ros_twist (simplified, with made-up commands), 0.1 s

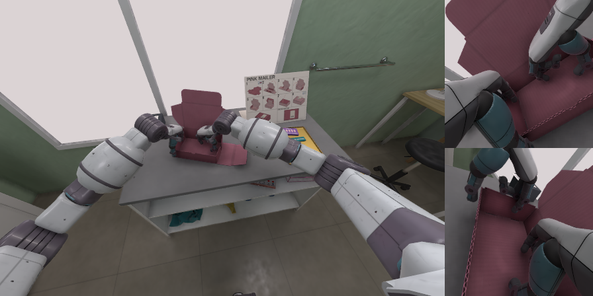R 767 -2 14, 1 1 -100, 75 66 1, 38, tips 22 19 143, 22 101 145, 9 55 93. L 752 150 57, 3 7 -100, -95 30 0, 60, tips 21 -4 153, 21 -114 155, 8 -55 93. Base. Head -8 49. Camera 198 -12 636, 66 -9 -75, -14 -99 0

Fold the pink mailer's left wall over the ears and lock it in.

right_twist: {linear: {x: 0.000, y: 0.000, z: 0.000}, angular: {x: 0.00, y: 0.00, z: 0.00}}
right_gripper: {position: 0.038}
right_thumb: {thumb_x: 0.000, thumb_y: 0.000, thumb_z: 0.000}
right_index: {index_x: 0.000, index_y: 0.000, index_z: 0.000}
right_middle: {middle_x: 0.000, middle_y: 0.000, middle_z: 0.000}
left_twist: {linear: {x: 0.002, y: 0.000, z: -0.029}, angular: {x: 0.00, y: 0.00, z: 0.00}}
left_gripper: {position: 0.061}
left_thumb: {thumb_x: 0.000, thumb_y: 0.000, thumb_z: 0.000}
left_index: {index_x: 0.000, index_y: 0.000, index_z: 0.000}
left_middle: {middle_x: 0.000, middle_y: 0.000, middle_z: 0.000}
cmd_vel: {linear: {x: 0.000, y: 0.000}, angular: {z: 0.00}}
head: {pan: 0.00, tilt: 0.00}
